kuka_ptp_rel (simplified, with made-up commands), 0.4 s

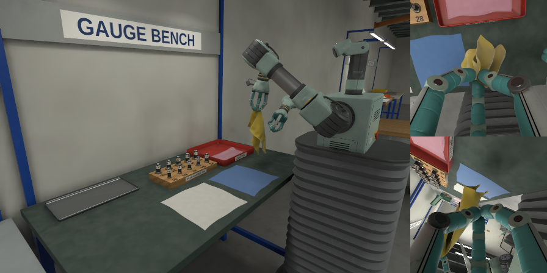R joints 79 64 -79 110 -70 66 15, 446 -166 1036, 0 81 -59, -100 0 0, 2, tips 0 -6 145, 9 6 147, -9 5 147. L joints 132 15 -106 98 -89 95 -18, 457 18 1180, 18 0 -98, 40 -91 8, 5, tips 0 8 146, 9 -7 147, -10 -6 147. Torso joints 374. Base. Camera -192 1156 1372, 64 -72 -26, -75 -67 0

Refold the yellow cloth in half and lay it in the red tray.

R: PTP_REL {A1 -0.85, A2 0.36, A3 0.59, A4 0.77, A5 1.05, A6 -1.29, A7 -0.15}
R: GRIP(0.2)
L: PTP_REL {A1 -0.04, A2 -0.16, A3 0.07, A4 -0.10, A5 -0.20, A6 0.18, A7 -10.69}
L: GRIP(0.5)
